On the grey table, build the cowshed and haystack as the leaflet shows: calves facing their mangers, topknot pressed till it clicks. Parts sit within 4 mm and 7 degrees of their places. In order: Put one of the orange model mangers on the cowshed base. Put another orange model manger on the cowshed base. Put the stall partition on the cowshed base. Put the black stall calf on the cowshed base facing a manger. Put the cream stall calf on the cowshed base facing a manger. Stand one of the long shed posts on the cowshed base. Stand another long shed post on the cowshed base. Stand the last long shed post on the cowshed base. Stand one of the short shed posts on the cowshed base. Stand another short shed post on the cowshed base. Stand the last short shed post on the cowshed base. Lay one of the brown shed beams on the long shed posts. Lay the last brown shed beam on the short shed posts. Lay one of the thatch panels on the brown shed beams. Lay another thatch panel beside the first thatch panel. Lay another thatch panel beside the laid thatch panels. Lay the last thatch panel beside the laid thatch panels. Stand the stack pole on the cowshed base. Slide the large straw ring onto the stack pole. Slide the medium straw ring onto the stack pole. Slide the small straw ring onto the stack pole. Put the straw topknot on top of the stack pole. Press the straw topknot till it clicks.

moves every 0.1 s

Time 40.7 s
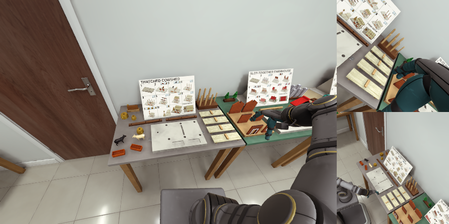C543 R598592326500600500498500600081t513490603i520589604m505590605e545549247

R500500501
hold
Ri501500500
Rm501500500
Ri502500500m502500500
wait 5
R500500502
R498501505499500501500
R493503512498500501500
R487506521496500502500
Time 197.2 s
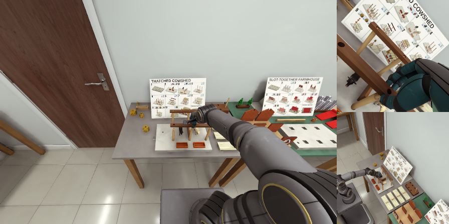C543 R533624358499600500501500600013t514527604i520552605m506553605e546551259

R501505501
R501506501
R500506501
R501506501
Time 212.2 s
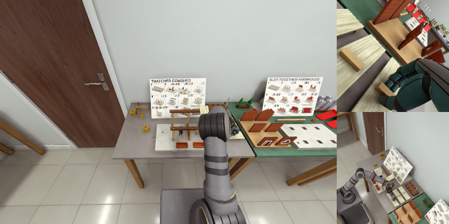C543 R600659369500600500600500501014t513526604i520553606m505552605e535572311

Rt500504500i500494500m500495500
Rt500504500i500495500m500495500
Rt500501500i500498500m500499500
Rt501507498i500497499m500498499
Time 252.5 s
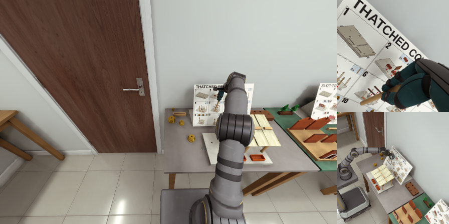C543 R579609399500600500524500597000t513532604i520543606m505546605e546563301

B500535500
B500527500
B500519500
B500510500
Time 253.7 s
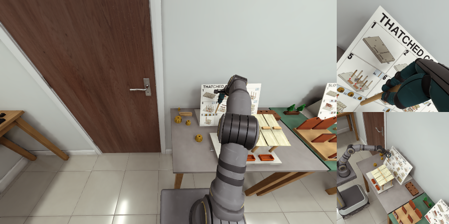C543 R583613395500600501525500597000t513532604i520543606m505546605e546562300

R499520436
R498522429501500499500
R498524427500500499500
R498526427500500499500
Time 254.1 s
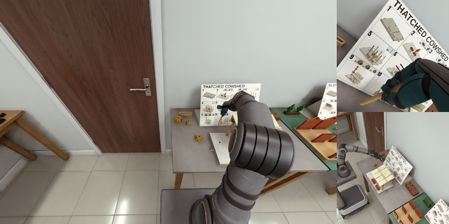C543 R581620373501600503524497597000t513532604i520543606m505546605e544551281

R498529430
R498530437
R499530456499500500500
R500527476
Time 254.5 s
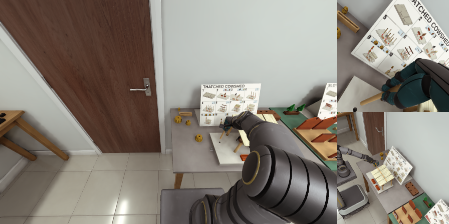C542 R581629355502600503524496597000t513532604i520543606m505546605e543548266

R501519492
R501510498
hold
hold
hold
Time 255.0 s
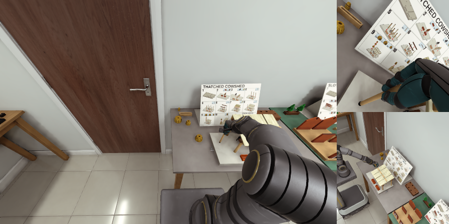C543 R581633353502600502524497597000t513532604i520543606m505546605e543548266

hold
hold
R500500501
R500500502
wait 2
Rt501507498i499497499
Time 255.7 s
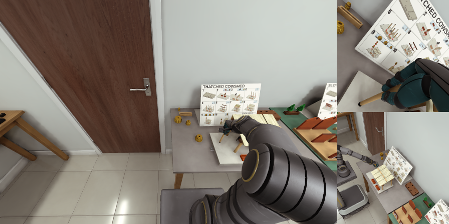C543 R581633353502600502524497597000t513532604i520543606m505546605e543548267

hold
hold
R500501500
R500504500
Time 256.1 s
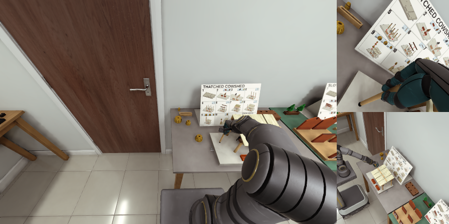C543 R581633354502600502524497597000t513532604i520543606m505545605e543548267

R500506500
R501507501
R501507501
R500508501
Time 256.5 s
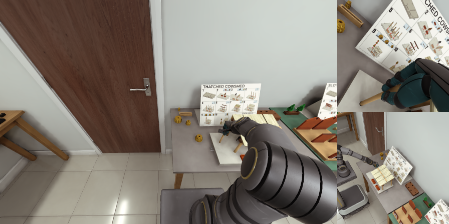C543 R581635354502600502524497597000t513532604i520543606m505545605e543549268

R500508500
R500508500
R501507500
R501507500
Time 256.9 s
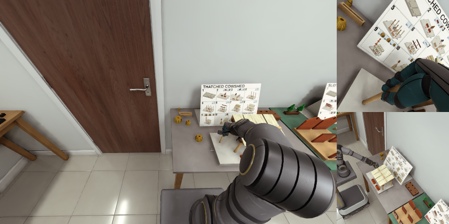C543 R581637353502600502524497597000t513532604i520543606m505545605e543549269

R501507500
hold
hold
hold
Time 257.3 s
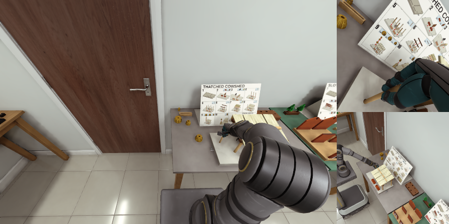C543 R581639353502600502524497597000t513532604i520543606m505545605e544549270

hold
R500500501t501506498i499498499m500497498
R500501501t500502500i500499500m500499500
Rt500499500i500501500m500501500
R500500500t500498500i500501500m500501500
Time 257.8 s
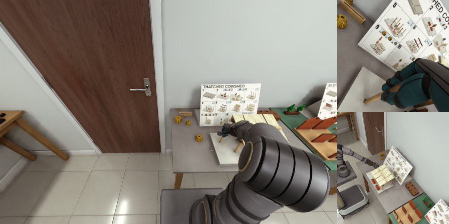C543 R581639353502600502524497597002t513531605i521544606m506546606e544549271

R500498500t500498500i500502500m500502500
R500496501t500497500i500503500m500503500
R500492501t500494500i499508500m500507500
R500486501t500492500i499511500m500509500
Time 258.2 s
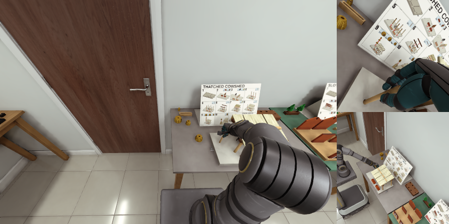C543 R581638354502600502524497597008t513527605i520547606m506549605e543549270

R500474500t500495500m500507500
R500465500
R500464500m500501500
R501470500
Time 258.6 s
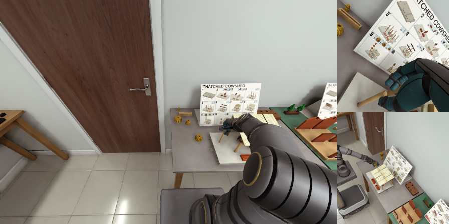C543 R581629353502600502524497597021t513523605i520556606m506556605e543548264

R501482500500500500500
R501491500t499500500
hold
hold
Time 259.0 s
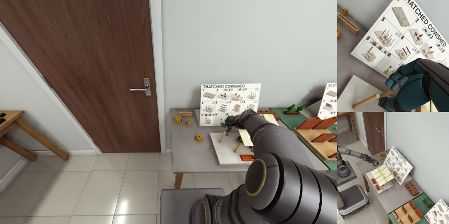C543 R581624353502600503524497597022t513522605i520556606m506556605e543548262

hold
R500500501
R499500502t500499500i500501500m500502500
R494502506501498499500t500493500i500507500m500507500
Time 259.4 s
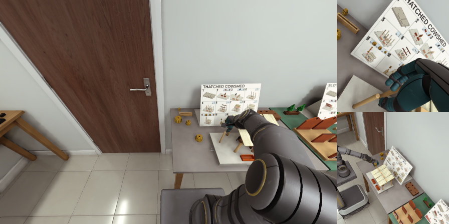C543 R581624353502600503524497597022t512522605i520557606m506557606e542548262

R486505512502495497500t500487500i500512500m500513500
R471510523503490493500t500483500i500517500m500516500
R458515534504485490500t500482499i500517499m500517499
R448518543504482488500i500512499
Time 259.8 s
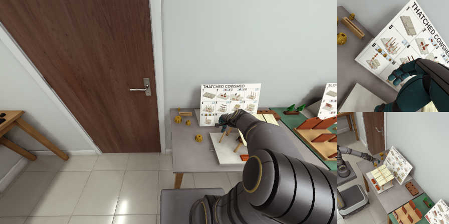C542 R573626360508600506515493599054t512506605i520573606m506573606e542548265

R443520547504480487500m500507500
R440521549504479486500t500497500
R438521549504479485500
R437521549503479485500
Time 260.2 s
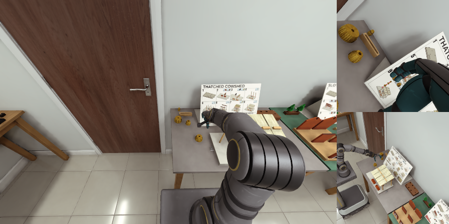C543 R555633375521597513491489599068t512499604i520579605m506580605e539550277

R437521550502479485500
R438521550501480484500
R439521549501480483500
R441521548500481483500
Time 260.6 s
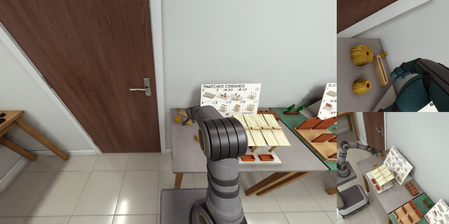C543 R535640392534592520467492594068t512499604i520579605m506580605e528557292

R445519545500482484500
R456516536500486487500
R469512526500490491500
R483506514500495495500
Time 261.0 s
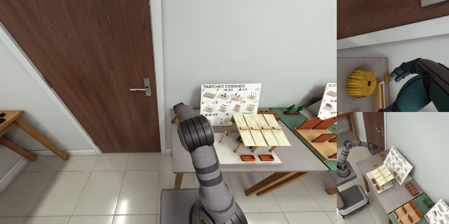C543 R521646405545586526451499587068t512499604i520579605m506580605e519567302

hold
R498500502
hold
hold
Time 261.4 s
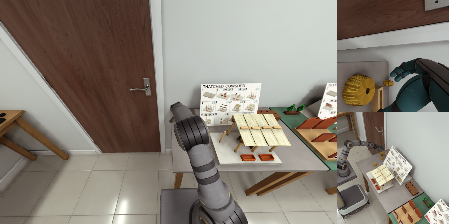C543 R518646406546585527449500586068t512499604i520579605m506580605e517568303

hold
hold
hold
R502499500
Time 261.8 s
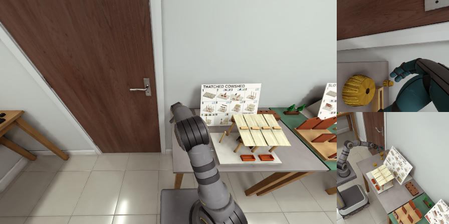C543 R518646406546585527449500586068t512499604i520579605m506580605e517568303

hold
hold
hold
hold
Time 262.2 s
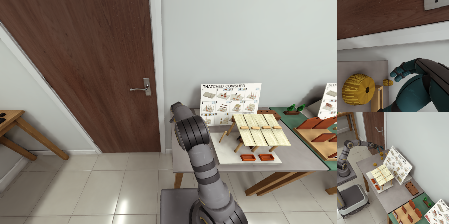C543 R518646406546585527449500586068t512499604i520579605m506580605e517568303

hold
hold
R501507499
R502516499
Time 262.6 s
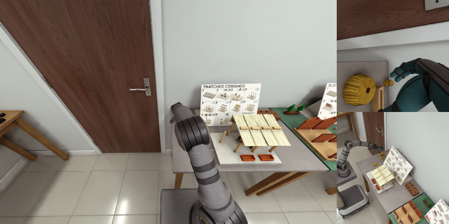C543 R518647406546585528449500586068t512499604i520579605m506580605e517568303

R502528499
R502535499t500502500i500498500m500498500
R501535499t501504501
R501529499t500502500i500498500
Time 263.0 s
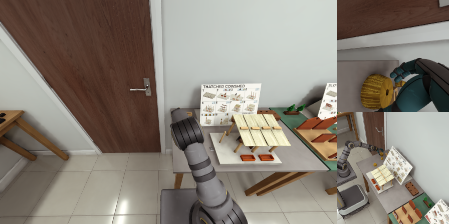C543 R518658406546585527449500586064t513501605i520578605m506578605e515572306

R501519500t500505500i500495500m500495500
Rt500503500i500495500
Rt500504500i500495500m500495500
Rt500504500i500495500m500495500
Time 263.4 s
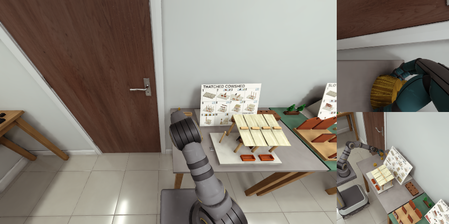C543 R518661406546585527449500586056t513505605i520573605m506573605e514575307

Ri500495500m500495500
Rt500499500i501500500m500495500
Ri500499500m500499500
Rt500506500i500497500m500498499
Rt501513500i499494500m500497499
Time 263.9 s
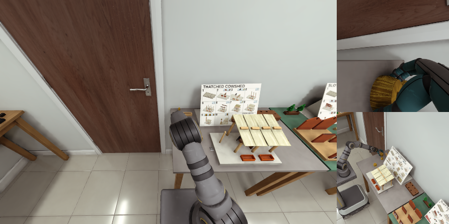C543 R518661406546585527449500586053t512505605i520571605m506570605e514575308

Rt501516499i499493500m500495499
Rm500494499
Rt501514499i500492500m500493499
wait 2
R500491500
R502480498499500500500
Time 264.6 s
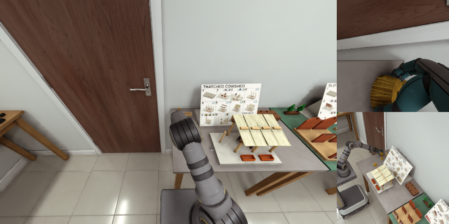C543 R518661406546585527449500586051t513507605i521571606m506570605e514575307

R511463493496500503500
R523451485492501506500
R539446475490505508500
R549449466489509508500
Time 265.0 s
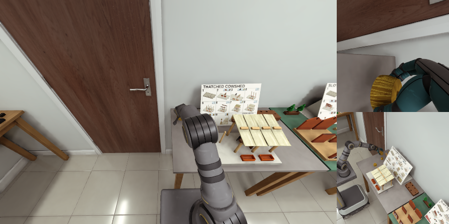C543 R525649402542588521451503587051t513507605i521571606m506570605e526566303

R556456459490515507500
R559463455490519505500
R560467453492523501500
R560469452494527498500
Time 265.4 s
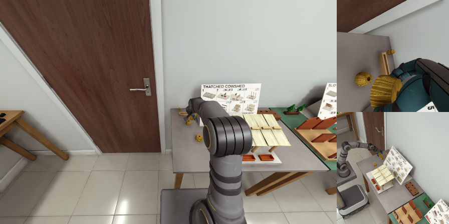C543 R542635388539592504467509594051t513507605i521571606m506570605e534555291

R559471452497530495500
R559471451499533493500
R560472451502536490500
R559474450504539488500
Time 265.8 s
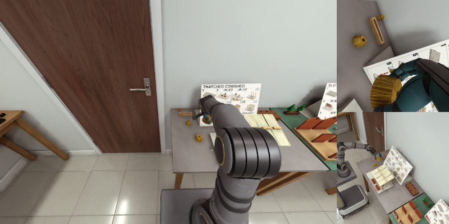C543 R561625371543590489501512599051t513507605i521571606m506570605e536550278

R558477451507541486500
R554483454508539485500
R540496467506529488500
R524508481503517493500
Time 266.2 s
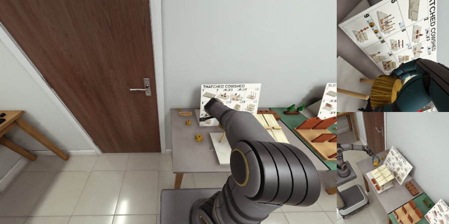C543 R578619356548584476542502591051t513507605i521571606m506570605e540549270

R510512493
hold
R501504500500501499500
hold
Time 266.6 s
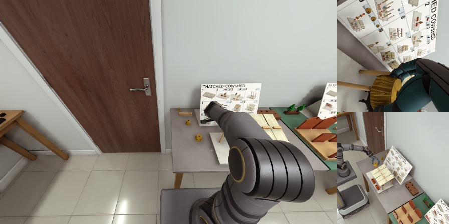C543 R581622354548583473548500588051t513507605i521571606m506570605e539549271

R500500500
hold
R500500500
R501503501501500501500
R501505501
